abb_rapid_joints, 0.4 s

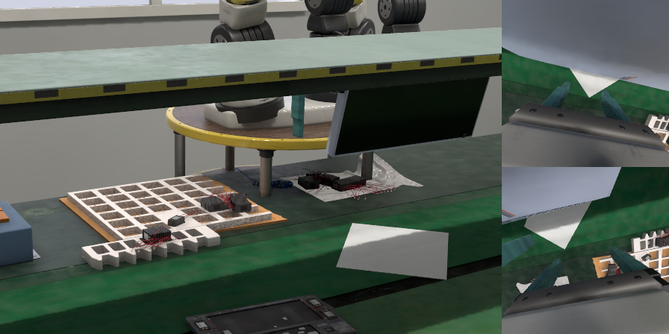R joints -1 13 -5 122 -11 45 5, 482 -199 232, 0 0 -100, 0 -100 0, 110. L joints -58 35 -42 109 17 42 9, 544 -46 212, 10 0 -99, 0 -100 0, 70. Camera 1811 -1175 618, -82 50 -28, 51 86 2
T_ROB_R: MoveAbsJ [-1.2,13.0,-4.5,122.1,-11.4,44.9,4.9], vmax, fine, tool0;
T_ROB_R: g_MoveTo 110.0;
T_ROB_L: MoveAbsJ [-58.1,35.1,-41.6,108.9,17.4,42.4,9.2], vmax, fine, tool0;
T_ROB_L: g_MoveTo 69.8;

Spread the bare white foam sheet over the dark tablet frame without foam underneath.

T_ROB_R: MoveAbsJ [8.3,9.6,-8.6,122.4,-10.2,45.9,-9.8], vmax, fine, tool0;
T_ROB_L: MoveAbsJ [-66.1,37.0,-41.2,123.4,19.5,16.6,14.2], vmax, fine, tool0;
T_ROB_L: g_MoveTo 43.8;
